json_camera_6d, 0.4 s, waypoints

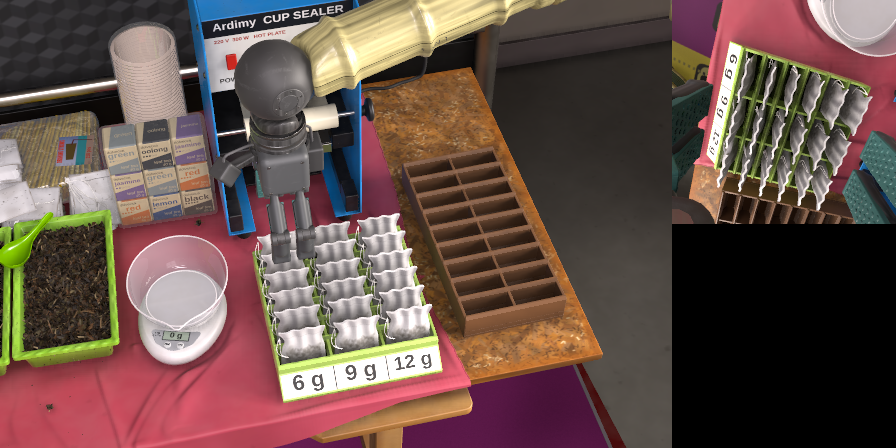R -63 -3 1383, 2 66 75, -22 -73 65, 100. Base. Camera 1274, -2 -67 -74
{"arm": {"position": [-0.063, -0.003, 1.383], "rotation": [-0.976, 0.173, -0.132, -0.217, -0.730, 0.648], "gripper": 0.100}, "base": [0.000, 0.000, 0.000]}

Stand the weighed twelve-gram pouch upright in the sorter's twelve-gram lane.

{"arm": {"position": [-0.075, 0.002, 1.368], "rotation": [-0.976, 0.170, -0.136, -0.217, -0.730, 0.648], "gripper": 0.100}, "base": [0.000, 0.000, 0.000]}
